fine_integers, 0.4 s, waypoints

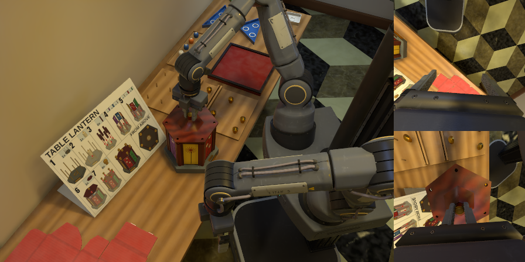R 419 -226 1034, 0 0 -100, -74 67 0, 21. L 435 222 1124, 0 0 -100, 0 100 0, 110. Base. Camera 556 573 1987, -12 -60 -79, -98 20 0
41908,-22620,103434,12804,-28687,17,2104,43499,22184,112370,1,-31395,1,11000,0,0,0

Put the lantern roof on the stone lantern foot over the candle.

41817,-22644,102826,12797,-28687,6,0,43508,22195,112362,0,-31405,4,11000,1,7,5
